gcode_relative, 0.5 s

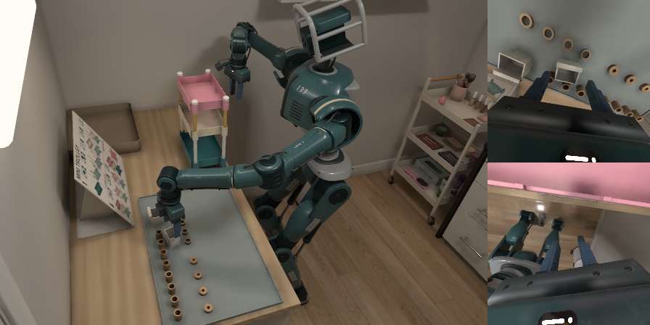R 302 -197 297, 1 0 -100, 48 -88 0, 34. L 605 309 86, 1 -1 -100, -38 93 -1, 69. Base. Camera 608 1200 1049, -20 -76 -61, -98 20 7

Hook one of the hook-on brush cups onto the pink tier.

T2 G91 G1 X3.1 Y-2.8 Z-35.8 A0.0 B0.0 C-0.5 S66.4
